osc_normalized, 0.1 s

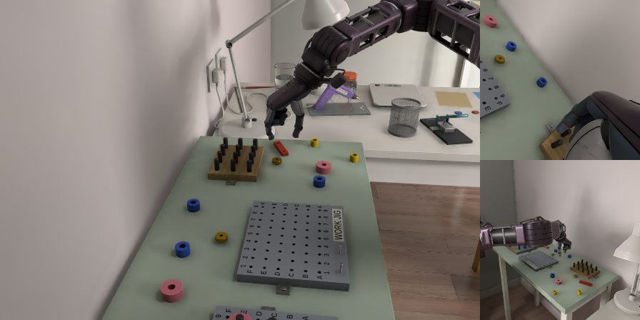R 497 -220 127, 0 0 -100, 94 33 0, 25, tips 13 13 105, 13 65 105, 5 37 63, -9 33 55, -18 33 50. Base. Camera 403 672 538, 18 -87 -47, -98 -19 -3

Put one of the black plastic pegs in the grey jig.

[0.054, -0.015, -0.026, 0.002, -0.001, 0.014, 0.49, -0.001, 0.031, 0.000, 0.000, -0.032, 0.000, 0.000, 0.000, 0.000, 0.000, 0.000, 0.000, 0.000, 0.000, 0.000, 0.000, 0.000, 0.000]
